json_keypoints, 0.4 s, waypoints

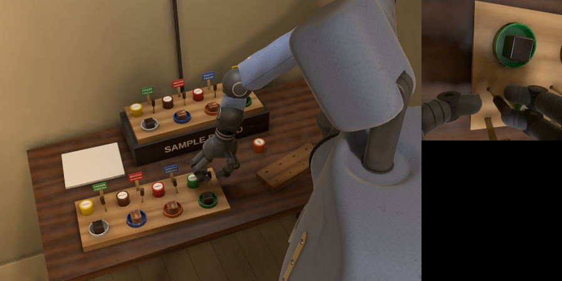R 482 -606 55, 23 8 -97, 80 55 24, 23, tips 0 -23 158, 15 23 160, -15 23 160. Base. Camera 110 559 1298, 23 -71 -66, -96 -27 -4
{"arm": {"points": [453.8, -615.4, 171.5, 464.5, -617.9, 50.0, 499.3, -594.1, 60.3], "thumb": [0.0, -23.1, 158.0], "index": [15.2, 22.9, 159.9], "middle": [-15.2, 22.6, 159.6]}, "base": [0.0, 0.0, 0.000]}

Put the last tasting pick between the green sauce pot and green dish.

{"arm": {"points": [453.8, -615.3, 181.5, 464.6, -617.8, 60.1, 499.1, -594.3, 70.3], "thumb": [0.0, -22.2, 158.3], "index": [15.2, 22.3, 159.8], "middle": [-15.2, 22.1, 159.5]}}
